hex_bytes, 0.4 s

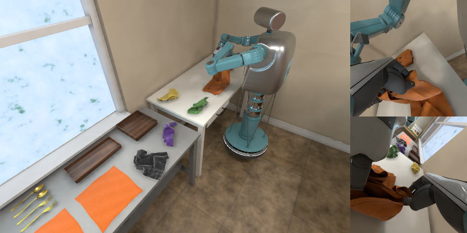R 369 752 1687, 0 100 0, -81 0 -59, 0, tips 17 44 122, 21 58 125, 4 50 122. L 469 751 1604, 0 100 0, -34 0 -94, 0, tips 16 -42 122, 21 -57 125, 4 -54 124. Base. Camera 1759, -3 65 76, 100 4 0

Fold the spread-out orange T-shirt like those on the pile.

8048067FC800800800FFF8008008008008008008008008008038117FD800800800FFF800800800800800800800800800800800800
